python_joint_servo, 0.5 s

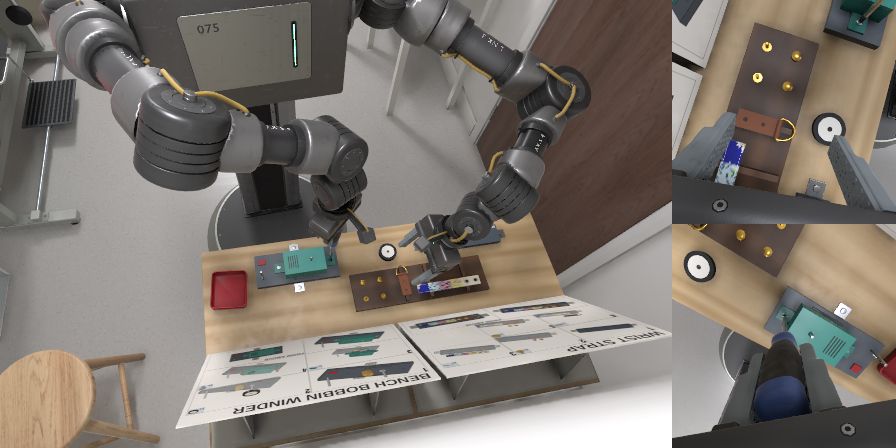R joints 108 -19 -116 97 -56 13 -14, 389 100 169, 0 0 -100, 64 -77 0, 29. L joints 63 54 -75 107 -68 -1 -131, 462 265 95, 1 -42 -91, -100 -2 0, 82. Torso joints 772. Base. Camera 753 -26 1002, -41 15 -90, 24 97 5
right.servo_j([1.883, -0.338, -2.024, 1.687, -0.984, 0.231, -0.243])
right.gripper.move(0.029)
left.servo_j([1.102, 0.946, -1.313, 1.872, -1.186, -0.012, -2.290])
left.gripper.move(0.082)
torso.move(0.772)
base.move(0.000, 0.000, 0.000)

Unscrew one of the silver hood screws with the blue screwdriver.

right.servo_j([1.880, -0.335, -2.028, 1.691, -0.982, 0.227, -1.454])
right.gripper.move(0.001)
left.servo_j([1.102, 0.945, -1.313, 1.869, -1.186, -0.010, -2.291])
